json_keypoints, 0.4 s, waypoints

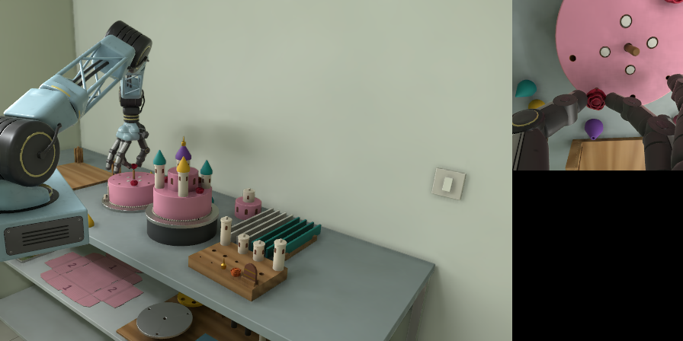R 548 699 141, 2 0 -100, -98 -22 -2, 21, tips 0 -25 176, 30 95 176, 0 19 177, -30 95 176. Base. Camera -15 -955 658, 56 77 -29, 82 -57 6
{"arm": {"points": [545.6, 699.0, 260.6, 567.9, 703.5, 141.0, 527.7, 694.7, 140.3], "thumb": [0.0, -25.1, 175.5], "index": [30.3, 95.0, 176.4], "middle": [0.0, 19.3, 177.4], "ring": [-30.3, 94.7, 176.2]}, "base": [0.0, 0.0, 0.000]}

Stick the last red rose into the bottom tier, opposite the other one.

{"arm": {"points": [546.0, 699.4, 256.5, 561.0, 702.3, 136.8, 535.4, 696.7, 136.3], "thumb": [0.0, -9.4, 169.9], "index": [30.3, 94.7, 176.5], "middle": [0.0, -2.2, 168.8], "ring": [-30.3, 94.8, 176.3]}}
